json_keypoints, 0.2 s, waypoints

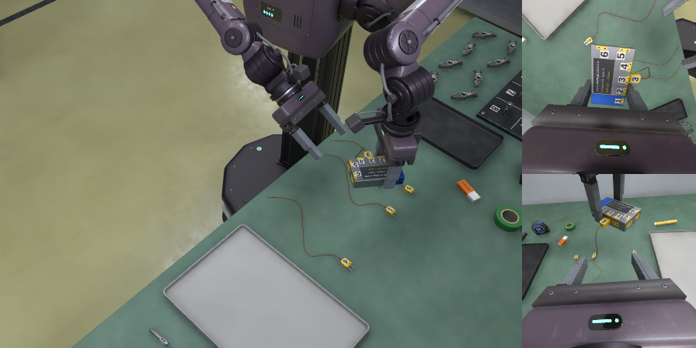R 446 298 204, 10 85 -51, 99 -12 0, 82. L 470 432 221, 1 0 -100, -77 -64 -1, 60. Camera 1217 589 1059, -55 -33 -77, -53 85 2
{"right": {"points": [433.6, 195.4, 265.5, 395.7, 303.8, 203.9, 496.8, 291.4, 204.0]}, "left": {"points": [468.5, 432.1, 340.6, 439.0, 406.4, 220.4, 500.4, 457.4, 220.9]}}

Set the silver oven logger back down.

{"right": {"points": [434.3, 195.3, 264.5, 395.2, 303.5, 203.2, 496.4, 292.4, 203.6]}, "left": {"points": [471.0, 435.6, 358.4, 454.9, 412.0, 238.3, 489.5, 459.2, 238.6]}}
